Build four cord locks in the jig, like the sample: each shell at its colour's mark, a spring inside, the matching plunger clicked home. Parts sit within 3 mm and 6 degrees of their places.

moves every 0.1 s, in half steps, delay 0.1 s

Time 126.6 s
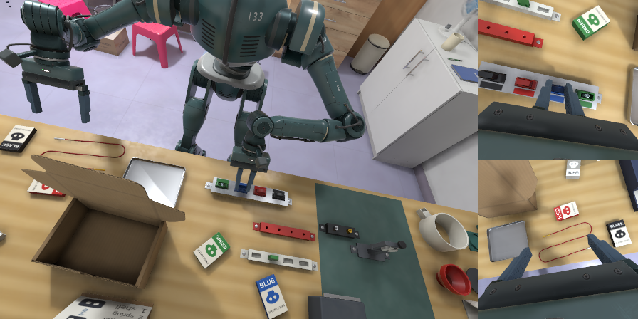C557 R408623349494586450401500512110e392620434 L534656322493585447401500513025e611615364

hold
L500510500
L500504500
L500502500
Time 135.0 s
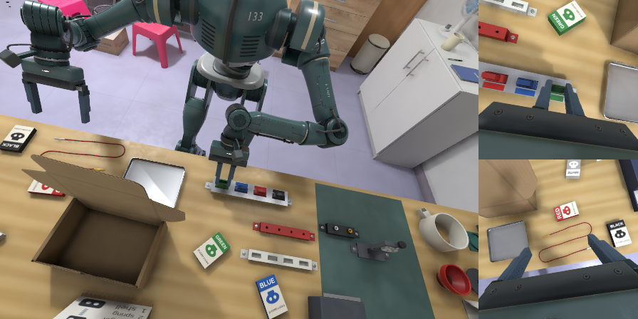C557 R408624348494586450401500512110e392620434 L518655324493585448401500513025e596618358

L500520500
L502520500
hold
L500512500
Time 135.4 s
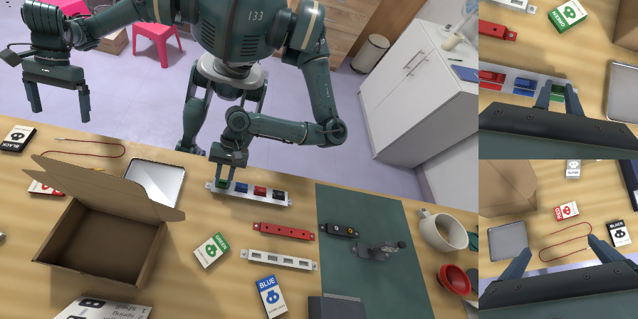C557 R408623349494586450401500512110e392620434 L518656324493585447401500513025e596618358

L500504500
hold
L500504500
hold
hold
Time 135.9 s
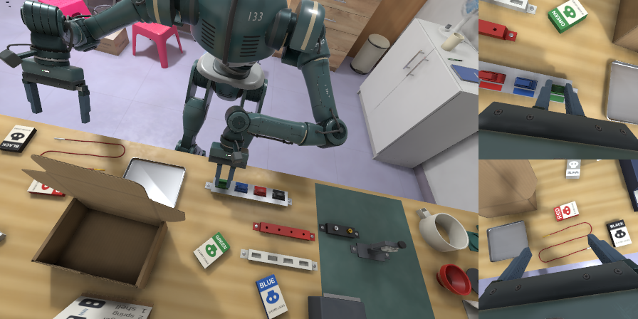C557 R408624349494586450401500512110e392620434 L518656324493585448401500513025e596618358

L500504500500500500511
hold
hold
hold
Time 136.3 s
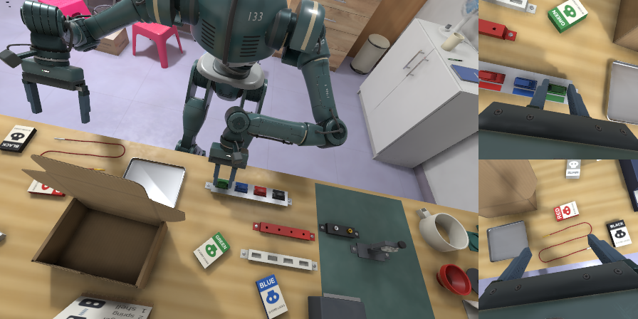C557 R408624348494586450401500512110e392620434 L518656324493585448401500513036e596618358

L500492500
L500478500
L502456502500500500514e499478488
L504434506e497464482
L513420517e505450480
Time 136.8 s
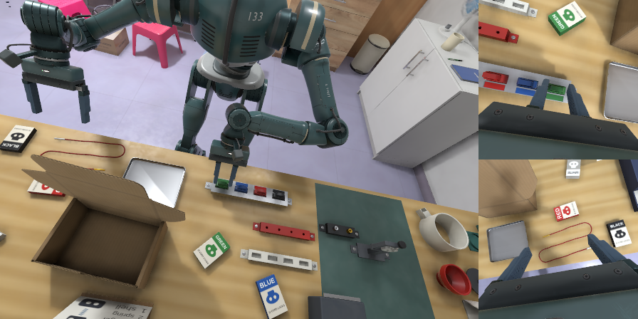C557 R408624348494586450401500512110e392620434 L518650324493585448401500513042e596614356

L522418533e515442483
L531426548e525430486
L535440554e529430492
L533456550500498498500e528434494
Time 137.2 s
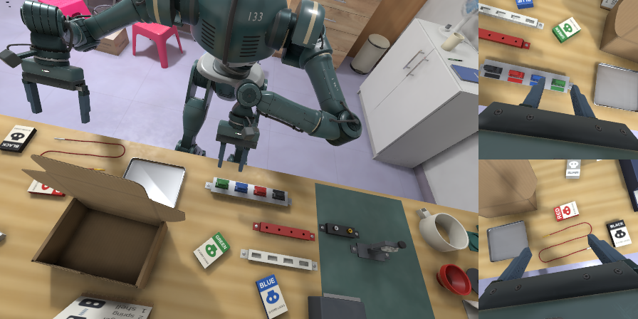C557 R408624348494586450401500512110e392620434 L522635331492585448401499513050e599604353

L526470538e516446497
L515482521e510466499
L505492508502500500500e504484500
Le502494500
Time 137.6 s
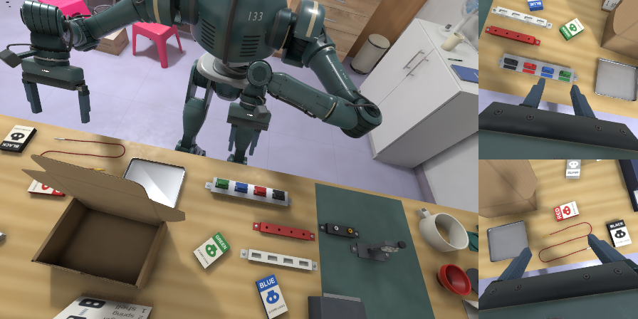C557 R408624348494586450401500512110e392620434 L527627339494585447401500513050e603593352

hold
hold
hold
hold
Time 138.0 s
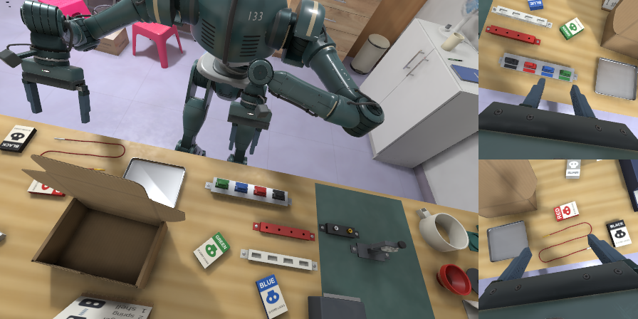C557 R408624348494586450401500512110e392620434 L527627339493585448401500513050e604592352

hold
hold
hold
hold
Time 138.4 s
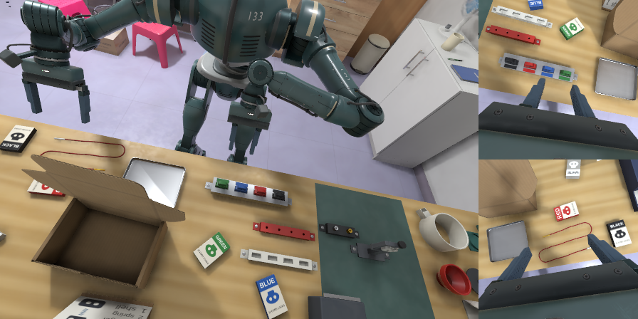C557 R408624348494586450401500512110e392620434 L527627339493585448401500513050e604592352

hold
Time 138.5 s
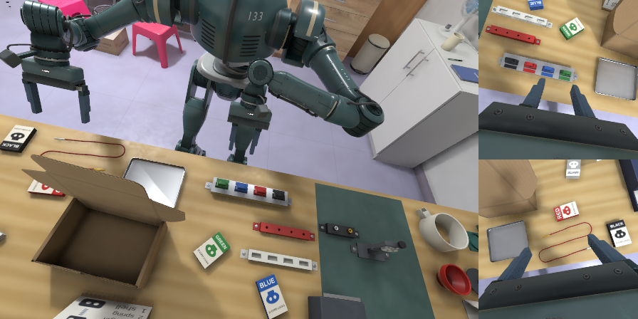C557 R408624348494586450401500512110e392620434 L527627339493585448401500513050e604592352

hold
hold
hold
hold
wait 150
done
